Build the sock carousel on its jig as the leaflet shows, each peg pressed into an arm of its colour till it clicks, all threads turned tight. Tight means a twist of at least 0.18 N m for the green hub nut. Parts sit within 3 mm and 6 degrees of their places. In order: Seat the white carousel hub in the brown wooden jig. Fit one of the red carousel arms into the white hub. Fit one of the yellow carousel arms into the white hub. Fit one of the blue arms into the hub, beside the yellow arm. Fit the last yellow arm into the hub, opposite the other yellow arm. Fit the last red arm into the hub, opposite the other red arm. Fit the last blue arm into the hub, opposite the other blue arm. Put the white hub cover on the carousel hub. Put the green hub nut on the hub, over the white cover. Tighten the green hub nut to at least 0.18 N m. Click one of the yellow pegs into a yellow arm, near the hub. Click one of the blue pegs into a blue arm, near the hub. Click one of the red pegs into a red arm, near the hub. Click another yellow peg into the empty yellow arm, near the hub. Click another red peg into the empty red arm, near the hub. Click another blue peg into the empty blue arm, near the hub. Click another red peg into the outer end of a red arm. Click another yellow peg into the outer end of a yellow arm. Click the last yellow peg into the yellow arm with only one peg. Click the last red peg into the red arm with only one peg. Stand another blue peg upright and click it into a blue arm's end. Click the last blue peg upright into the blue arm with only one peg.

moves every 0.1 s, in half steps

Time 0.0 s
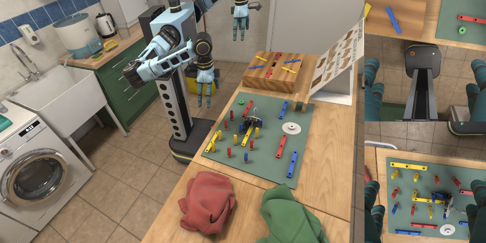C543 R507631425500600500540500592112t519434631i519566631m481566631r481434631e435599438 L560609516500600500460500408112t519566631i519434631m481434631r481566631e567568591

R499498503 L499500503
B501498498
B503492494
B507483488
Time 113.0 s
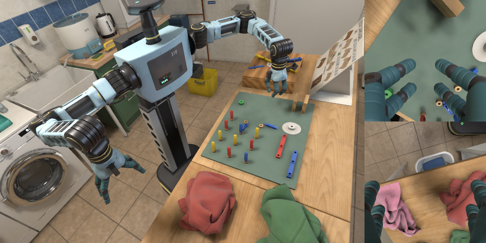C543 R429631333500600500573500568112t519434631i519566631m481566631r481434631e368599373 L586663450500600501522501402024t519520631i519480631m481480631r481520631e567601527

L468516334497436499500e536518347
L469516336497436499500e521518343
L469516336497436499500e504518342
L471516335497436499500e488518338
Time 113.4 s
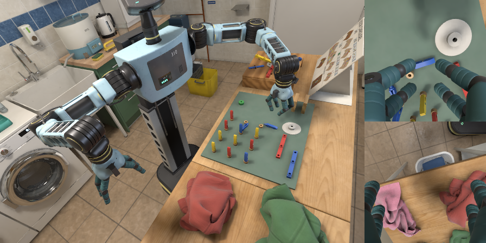C543 R429631333500600500573500568112t519434631i519566631m481566631r481434631e368599373 L581666421500600501556501417024t519520631i519480631m481480631r481520631e572604500

L470516338497436499500e472512337
L472516348498440496500e455514345
L475518364498446496500e444510358
L481524401497460497500e449514394
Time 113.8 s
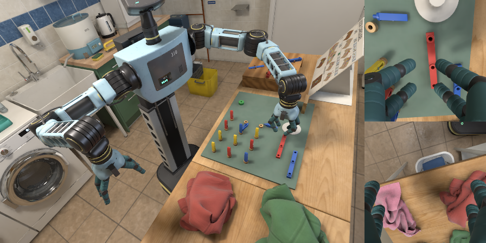C543 R429631333500600500573500568112t519434631i519566631m481566631r481434631e368600373 L577669398500600502579501438024t519520631i519480631m481480631r481520631e565606473

L490532439497474497500
L496526473
hold
hold
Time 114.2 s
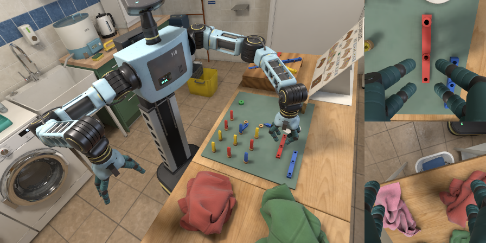C543 R429631333500600500573500568112t519434631i519566631m481566631r481434631e368599373 L575674390500600501585500448024t519520631i519480631m481480631r481520631e560608464

hold
hold
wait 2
L502498504
hold
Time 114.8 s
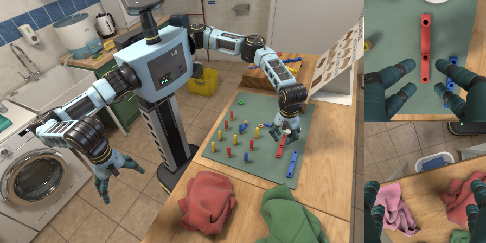C543 R429631333500600500573500568112t519434631i519566631m481566631r481434631e368599373 L576674390501600500585500448024t519520631i519480631m481480631r481520631e561608465

hold
L500498504
hold
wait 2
L499516503
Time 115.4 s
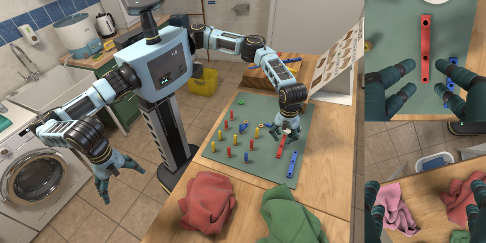C543 R429631333500600500573500568112t519434631i519566631m481566631r481434631e368599373 L576674390501600500585499448024t519520631i519480631m481480631r481520631e561608465

L498536501
L498562501
L498576501
L501572502
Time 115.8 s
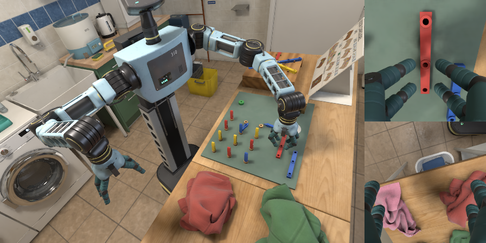C543 R429631333500600500573500568112t519434631i519566631m481566631r481434631e368599373 L575684390500600500585500448024t519520631i519480631m481480631r481520631e559612463

L499558503
L500536504
hold
hold
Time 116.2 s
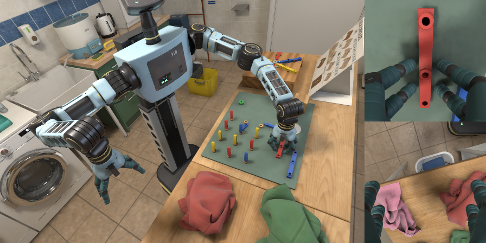C543 R429631333500600500573500568112t519434631i519566631m481566631r481434631e368599373 L575690390501600500585500448023t519520631i519480631m481480631r481520631e557616462

hold
hold
Lt500496500i500505500m500504500r500495500
hold
Lt500496500m500504500
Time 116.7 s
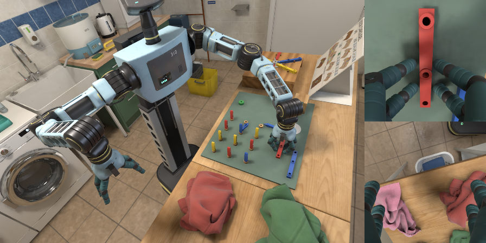C543 R429631333500600500573500568112t519434631i519566631m481566631r481434631e368599373 L575690390501600500585500448019t519517631i519481631m481483631r481518631e557616462

Lt500496500i500506499m500504500r500494499
Lt500496501i500506500m500504501r500494500
Lt500496500m500504500
Lt500501500i500506500m500499500r500501500
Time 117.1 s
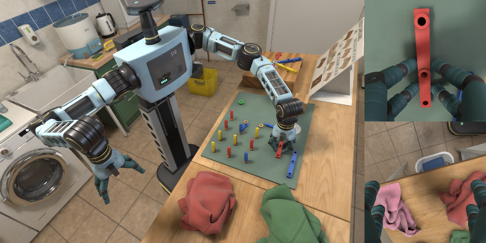C543 R429631333500600500573500568112t519434631i519566631m481566631r481434631e368599373 L575690390500600500585500448014t519513631i519482632m481485632r481514632e556616462

Li500508499r500501499
L503504501t500501500
Li500508499
Li500509499
